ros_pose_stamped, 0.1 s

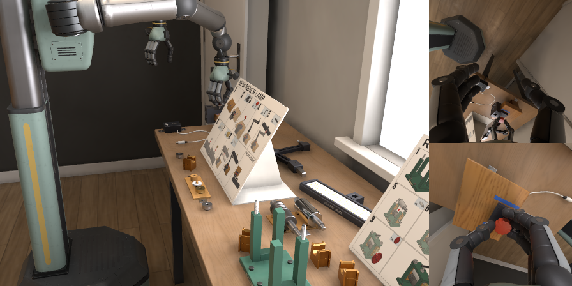R 611 -6 131, 0 1 -100, -86 -51 0, 24, tips 0 -18 143, 23 12 144, 0 25 146, -23 18 146. L 405 273 260, -1 0 -100, 86 51 -1, 75, tips 0 48 145, 23 -45 147, 0 -45 147, -23 -45 147. Base. Camera 181 -1601 557, 23 91 -35, 97 -24 0
right_pose: {position: {x: 0.6107, y: -0.0062, z: 0.1306}, orientation: {x: -0.868, y: 0.496, z: 0.003, w: 0.002}}
right_gripper: {position: 0.0244}
right_thumb: {thumb_x: 0.0000, thumb_y: -0.0176, thumb_z: 0.1432}
right_index: {index_x: 0.0230, index_y: 0.0120, index_z: 0.1444}
right_middle: {middle_x: 0.0000, middle_y: 0.0245, middle_z: 0.1464}
right_ring: {ring_x: -0.0230, ring_y: 0.0177, ring_z: 0.1457}
left_pose: {position: {x: 0.4048, y: 0.2730, z: 0.2599}, orientation: {x: -0.495, y: -0.869, z: 0.002, w: 0.003}}
left_gripper: {position: 0.0754}
left_thumb: {thumb_x: 0.0000, thumb_y: 0.0476, thumb_z: 0.1453}
left_index: {index_x: 0.0230, index_y: -0.0454, index_z: 0.1469}
left_middle: {middle_x: 0.0000, middle_y: -0.0454, middle_z: 0.1469}
left_ring: {ring_x: -0.0230, ring_y: -0.0454, ring_z: 0.1469}
base: {forward: 0.0000, left: 0.0000, turn_left: 0.000}

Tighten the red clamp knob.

right_pose: {position: {x: 0.6099, y: -0.0070, z: 0.1307}, orientation: {x: -0.723, y: 0.691, z: 0.003, w: 0.002}}
right_gripper: {position: 0.0094}
right_thumb: {thumb_x: 0.0000, thumb_y: -0.0095, thumb_z: 0.1403}
right_index: {index_x: 0.0230, index_y: 0.0116, index_z: 0.1442}
right_middle: {middle_x: 0.0000, middle_y: 0.0154, middle_z: 0.1443}
right_ring: {ring_x: -0.0230, ring_y: 0.0119, ring_z: 0.1438}
left_pose: {position: {x: 0.4049, y: 0.2730, z: 0.2598}, orientation: {x: -0.495, y: -0.869, z: 0.002, w: 0.003}}
left_gripper: {position: 0.0763}
left_thumb: {thumb_x: 0.0000, thumb_y: 0.0481, thumb_z: 0.1453}
left_index: {index_x: 0.0230, index_y: -0.0458, index_z: 0.1469}
left_middle: {middle_x: 0.0000, middle_y: -0.0467, middle_z: 0.1469}
left_ring: {ring_x: -0.0230, ring_y: -0.0458, ring_z: 0.1469}
base: {forward: 0.0000, left: 0.0001, turn_left: 0.000}
